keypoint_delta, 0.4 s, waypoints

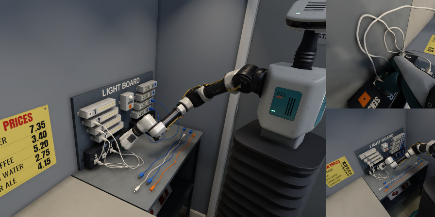R -190 656 1023, -56 60 57, -41 40 -82, 0, tips 15 36 124, 16 56 126, 7 45 62, -10 43 56, -22 41 51. Base. Camera 701, 2 38 93, 100 -6 0

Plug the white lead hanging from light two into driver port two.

R509500496498502496502499503t503525490i505475489r500500500l501499501 B500500500
